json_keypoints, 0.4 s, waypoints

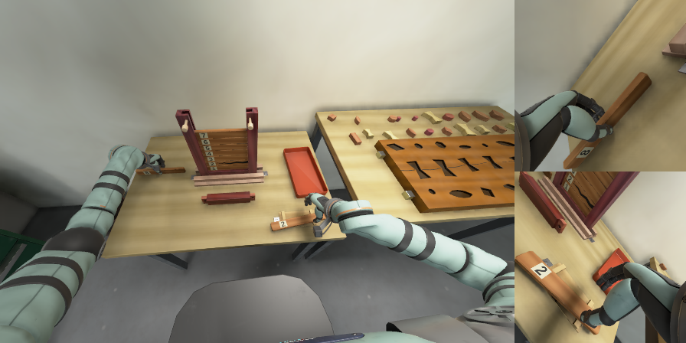R 365 -228 800, 0 0 -100, 99 11 0, 49, tips 13 8 104, 18 70 105, 4 70 106. L 642 353 741, -6 5 -100, -100 7 7, 9, tips 15 -31 105, 19 -53 104, 3 -53 104. Base. Camera 146 -9 1345, 60 -8 -80, -11 -99 2
{"right": {"points": [365.4, -228.1, 919.8, 331.0, -232.0, 799.9, 399.4, -224.2, 799.8], "thumb": [13.0, 8.5, 104.4], "index": [18.0, 69.9, 105.3], "middle": [3.6, 69.9, 105.6]}, "left": {"points": [649.6, 346.8, 860.6, 627.5, 354.0, 742.0, 656.5, 352.1, 740.0], "thumb": [14.8, -31.2, 104.8], "index": [19.2, -53.3, 104.2], "middle": [3.3, -52.7, 103.7]}, "base": [0.0, 0.0, 0.000]}

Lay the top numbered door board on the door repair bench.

{"right": {"points": [365.4, -228.1, 919.9, 331.3, -231.8, 799.9, 399.3, -224.1, 799.9], "thumb": [12.4, 8.3, 103.9], "index": [18.0, 69.7, 105.3], "middle": [3.5, 69.8, 105.6]}, "left": {"points": [649.5, 346.8, 860.0, 617.1, 354.7, 742.0, 666.6, 351.4, 738.7], "thumb": [13.6, -18.2, 104.8], "index": [18.7, -62.7, 105.1], "middle": [3.3, -62.2, 104.6]}}
